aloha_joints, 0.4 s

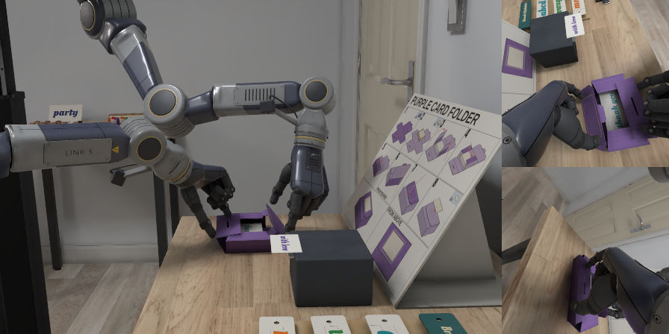R joints 31 43 -94 89 58 -38 -55, 433 85 42, 41 19 -89, -18 98 13, 49, tips 15 3 124, 15 90 125, 7 44 74, -10 40 66, -21 38 59. L joints -15 51 40 49 -9 -100 -51, 538 140 52, -50 5 -86, -60 70 39, 54, tips 15 -1 124, 14 -97 124, 6 -44 74, -10 -40 66, -21 -39 60. Torso joints 582. Base. Camera 937 -733 363, -46 86 -22, 89 46 -2
[-0.269, 0.892, 0.700, 0.862, -0.152, -1.738, -0.886, 0.56, 0.015, -0.001, 0.124, 0.014, -0.097, 0.124, 0.006, -0.044, 0.074, -0.010, -0.040, 0.066, -0.021, -0.039, 0.060, 0.542, 0.746, -1.638, 1.553, 1.013, -0.658, -0.953, 0.51, 0.015, 0.003, 0.124, 0.015, 0.090, 0.125, 0.007, 0.044, 0.074, -0.010, 0.040, 0.066, -0.021, 0.038, 0.059, 0.582, 0.000, 0.000, 0.000]

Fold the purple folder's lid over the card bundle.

[-0.366, 0.787, 0.758, 1.073, -0.107, -1.762, -0.786, 0.50, 0.015, -0.003, 0.124, 0.015, -0.089, 0.126, 0.006, -0.044, 0.075, -0.010, -0.040, 0.066, -0.021, -0.039, 0.060, 0.540, 0.746, -1.637, 1.551, 1.011, -0.659, -0.952, 0.50, 0.014, 0.004, 0.125, 0.015, 0.089, 0.126, 0.007, 0.044, 0.074, -0.010, 0.040, 0.065, -0.021, 0.038, 0.059, 0.582, 0.000, 0.000, 0.000]
